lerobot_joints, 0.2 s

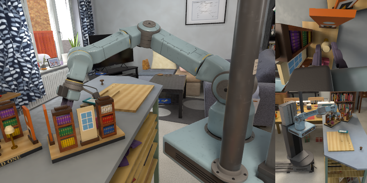R joints -10 63 76 98 -79 57 -17, 372 494 119, -10 41 -91, 98 22 0, 25. Torso joints 563. Camera -281 599 393, 80 -50 -32, -54 -84 -4
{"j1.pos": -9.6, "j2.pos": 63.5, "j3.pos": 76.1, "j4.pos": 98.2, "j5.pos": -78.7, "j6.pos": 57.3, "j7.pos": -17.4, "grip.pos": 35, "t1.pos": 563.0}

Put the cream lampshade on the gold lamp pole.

{"j1.pos": -9.7, "j2.pos": 63.9, "j3.pos": 75.6, "j4.pos": 98.2, "j5.pos": -79.0, "j6.pos": 56.8, "j7.pos": -17.2, "grip.pos": 32, "t1.pos": 562.9}
